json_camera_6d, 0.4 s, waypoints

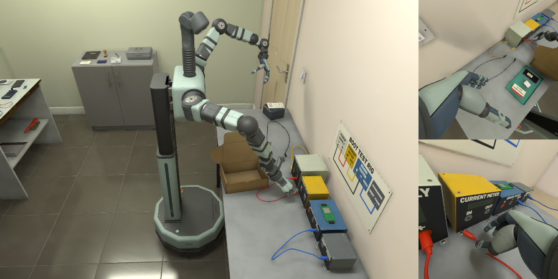R 416 262 1481, 44 54 72, 48 54 -70, 14, tips 12 21 104, 13 58 105, 5 36 62, -8 34 55. L 308 -385 1796, -59 81 6, -80 -57 -18, 81, tips 13 10 103, 18 -89 104, 3 -89 105, -11 -90 102. Base. Camera 1150, -1 -80 -60
{"right": {"position": [0.416, 0.262, 1.481], "rotation": [0.757, -0.653, 0.019, 0.480, 0.535, -0.695], "gripper": 0.014, "thumb": [0.012, 0.021, 0.104], "index": [0.013, 0.058, 0.105], "middle": [0.005, 0.036, 0.062], "ring": [-0.008, 0.034, 0.055]}, "left": {"position": [0.308, -0.385, 1.796], "rotation": [0.114, 0.154, -0.981, -0.800, -0.571, -0.183], "gripper": 0.081, "thumb": [0.013, 0.010, 0.103], "index": [0.018, -0.089, 0.104], "middle": [0.003, -0.089, 0.105], "ring": [-0.011, -0.090, 0.102]}, "base": [0.000, 0.000, 0.000]}

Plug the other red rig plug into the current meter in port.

{"right": {"position": [0.447, 0.280, 1.512], "rotation": [0.758, -0.652, 0.017, 0.478, 0.537, -0.695], "gripper": 0.013, "thumb": [0.013, 0.020, 0.104], "index": [0.013, 0.057, 0.105], "middle": [0.005, 0.037, 0.062], "ring": [-0.008, 0.034, 0.055]}, "left": {"position": [0.308, -0.385, 1.796], "rotation": [0.114, 0.154, -0.981, -0.800, -0.571, -0.183], "gripper": 0.081, "thumb": [0.013, 0.010, 0.103], "index": [0.018, -0.089, 0.104], "middle": [0.003, -0.089, 0.105], "ring": [-0.011, -0.090, 0.102]}, "base": [0.000, 0.000, 0.000]}
